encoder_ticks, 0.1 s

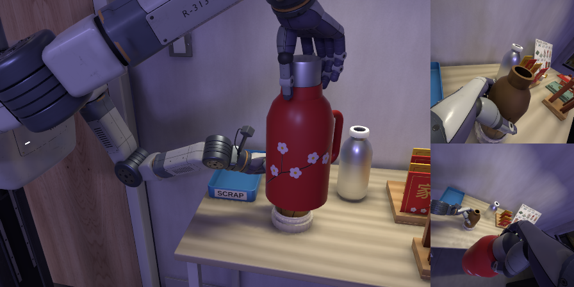R joints 108 10 -74 36 107 -85 -33, 685 -46 1256, 0 0 -100, 42 91 0, 55, tips 15 12 124, 21 82 125, 4 83 125, -12 75 121, -28 78 110. L joints 17 8 -13 100 -27 -65 108, 666 237 902, 78 -25 -57, -30 -95 0, 83, tips 15 2 126, 21 -96 125, 3 -96 125, -13 -93 121, -27 -92 108. Torso joints 703. Base. Camera 716 -630 1430, -26 87 -43, 96 27 -5
3282,2158,1200,2457,3267,1080,1669,55,15,12,124,21,82,125,4,83,125,-12,75,121,-28,78,110,2240,2138,1895,3190,1735,1303,3280,83,15,2,126,21,-96,125,3,-96,125,-13,-93,121,-27,-92,108,703,0,0,2048

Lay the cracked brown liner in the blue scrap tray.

3283,2161,1201,2462,3267,1080,1672,40,17,58,110,20,55,119,5,68,122,-12,70,120,-27,78,110,2260,2164,1872,3215,1759,1260,3288,67,16,-24,127,21,-79,126,4,-87,125,-12,-87,121,-27,-92,108,702,0,0,2048
